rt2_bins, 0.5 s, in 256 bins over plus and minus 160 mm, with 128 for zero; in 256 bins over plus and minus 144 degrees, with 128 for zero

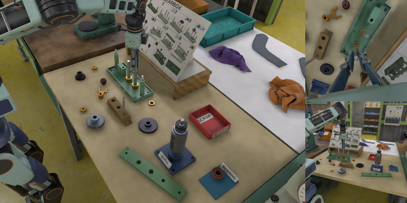R 609 -118 148, 0 0 -100, 78 62 0, 15. Base. Camera 65 -837 826, 48 52 -71, 76 -64 5

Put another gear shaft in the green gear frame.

0 128 128 119 128 128 128 240 128 128 128
